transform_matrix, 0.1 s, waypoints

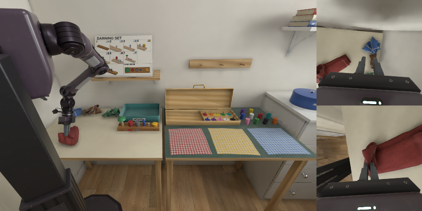R 314 -53 864, -33 28 -90, 80 -42 -43, 6. L 547 23 1059, 43 -26 -87, 75 -44 50, 22. Base. Camera -652 -230 1482, 77 -42 -48, -48 -87 -2
right matrix: 0.497 0.801 -0.333 0.314 0.863 -0.418 0.284 -0.053 0.088 -0.428 -0.899 0.864; gripper: 0.006
left matrix: 0.509 0.746 0.429 0.547 0.861 -0.440 -0.256 0.023 -0.003 0.499 -0.866 1.059; gripper: 0.022
base: 0.000 0.000 0.000

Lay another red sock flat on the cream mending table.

right matrix: 0.591 0.784 -0.193 0.299 0.804 -0.552 0.221 -0.042 0.066 -0.285 -0.956 0.864; gripper: 0.004
left matrix: 0.511 0.744 0.431 0.546 0.860 -0.445 -0.252 0.022 0.004 0.499 -0.867 1.059
